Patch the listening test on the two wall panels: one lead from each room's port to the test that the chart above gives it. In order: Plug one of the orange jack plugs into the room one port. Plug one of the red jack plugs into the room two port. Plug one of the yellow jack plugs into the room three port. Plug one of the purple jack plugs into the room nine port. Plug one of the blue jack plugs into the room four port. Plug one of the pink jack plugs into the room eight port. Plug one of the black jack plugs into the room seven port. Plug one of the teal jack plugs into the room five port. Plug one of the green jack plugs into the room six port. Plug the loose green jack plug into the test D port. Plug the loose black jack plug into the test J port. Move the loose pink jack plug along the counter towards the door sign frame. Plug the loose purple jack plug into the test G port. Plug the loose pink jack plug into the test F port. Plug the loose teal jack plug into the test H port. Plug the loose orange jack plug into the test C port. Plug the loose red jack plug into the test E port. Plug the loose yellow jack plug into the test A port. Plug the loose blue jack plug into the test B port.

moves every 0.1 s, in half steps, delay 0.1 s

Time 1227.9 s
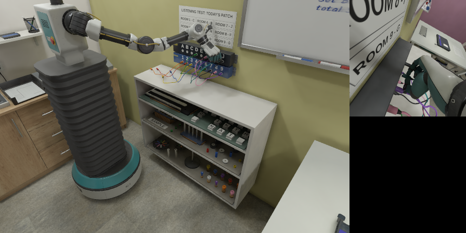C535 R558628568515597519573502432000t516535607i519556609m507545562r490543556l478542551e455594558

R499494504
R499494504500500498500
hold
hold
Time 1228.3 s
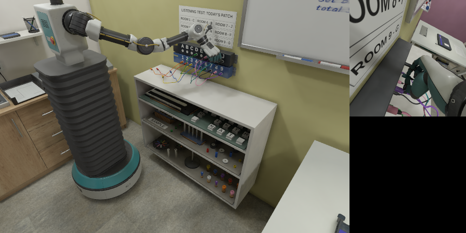C535 R558628568516597520573503431000t516535607i518556609m507545562r490543556l478542551e454595557

hold
R497494504501498496500t503513493i503487491m500500501
R499494506503498494500t504517490i504483488
R499494506505500495500t504518489i504482487
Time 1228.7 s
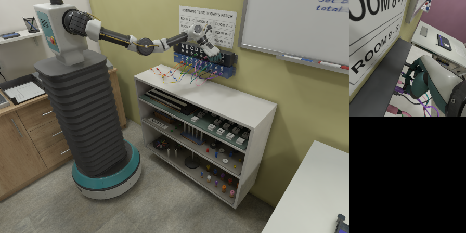C535 R558628568517596521573502432000t516535607i518556609m507545563r490543556l478542551e454596556

R499494508505500495500
R501494508505500495500
R503494508505500495500
R501496508
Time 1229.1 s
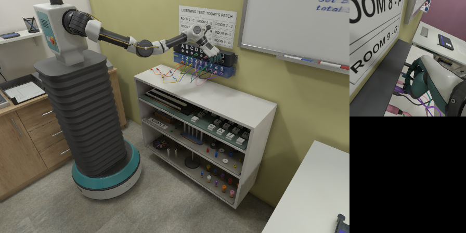C535 R559628569520595524573501432000t516536606i519555609m507545563r490543556l478542551e453598555

R499496508503500496500
R499496508
hold
hold
Rt505523484i505477481
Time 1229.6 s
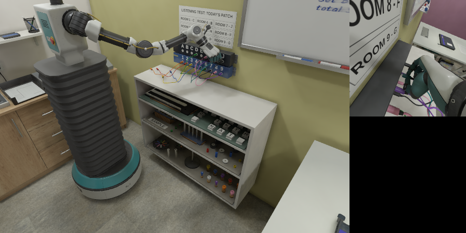C535 R559628569522594525573501432000t516536607i519555609m507545563r490543556l478542551e453599554

R501496510502500500500t506524483i506476480
R503496510t506525483
R504496513502500498500m500500499
R506496515
R506496517
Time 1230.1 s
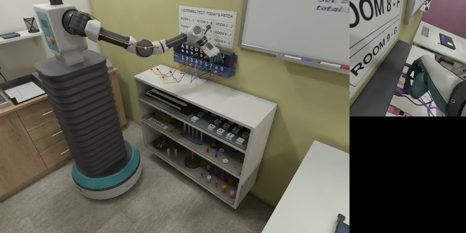C535 R559628569521594526573502432000t516536607i518555609m507545563r490543556l478542551e454598555

R505496519501500496500
R507496521
R509496523
R509496523
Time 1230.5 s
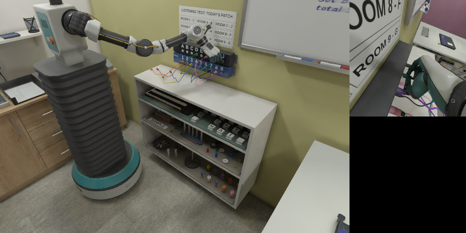C535 R560628570522594526573502431000t514536606i518556609m507545562r490543556l478542551e454597556

R509496523
hold
R505498519502498498500
hold
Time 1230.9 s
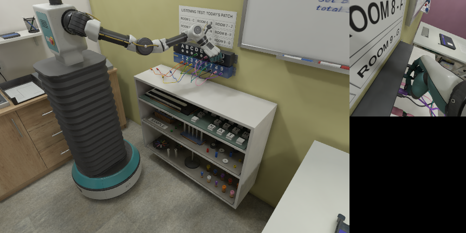C535 R560628571522594526573502431000t514536606i518556609m507545562r490543556l478542551e454596557

hold
R499498510
R490498503t505519488i504481486
R490498501t502507497i502492496
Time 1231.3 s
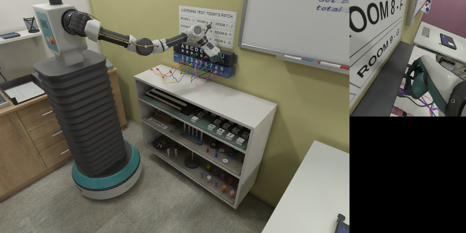C535 R560628571522594527573502432000t514536606i518556609m507545562r490543556l478542551e454597556

Rt499498500i500501500
Rt499496500i499503500
Rt499494500i499504500
hold
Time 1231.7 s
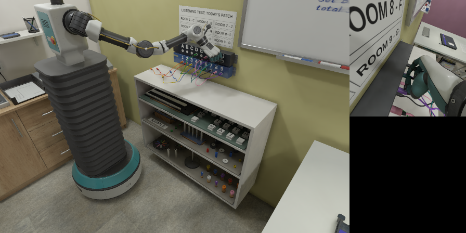C535 R560627571523594527573502432001t515536606i518558610m507545562r490543556l478542551e453599554

Ri500501499
Rt499494501
R492500503t498493502
R486484496t498492502i500501500
